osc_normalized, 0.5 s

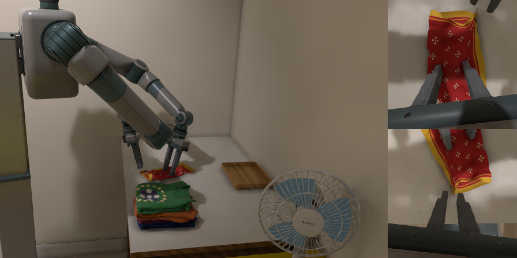R 413 66 827, 21 -10 -97, -37 -93 2, 20. L 538 19 796, -28 -6 -96, -21 98 0, 45. Base. Camera -101 -1444 1539, 44 84 -32, 89 -44 5

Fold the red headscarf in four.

[0.087, -0.081, -0.008, -0.123, 0.134, 0.397, 0.74, 0.000, 0.000, 0.000, 0.000, 0.000, 0.000, 0.30, 0.000, 0.000, 0.000]
